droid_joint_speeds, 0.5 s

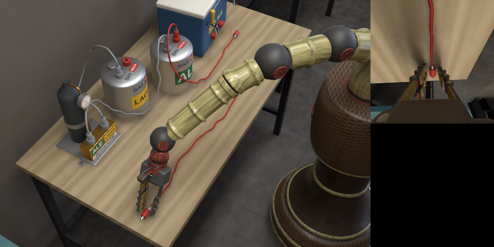R joints -38 68 10 48 25 36 125, 692 609 29, 11 41 -91, -97 26 0, 31. Torso joints 251. Base. Camera 314 1349 1460, 19 -61 -77, -96 -29 -1

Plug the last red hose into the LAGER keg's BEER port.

[0.00, 0.00, 0.00, 0.00, 0.00, 0.00, 0.01, 1.00, 0.000, 0.000, 0.000, 0.000]
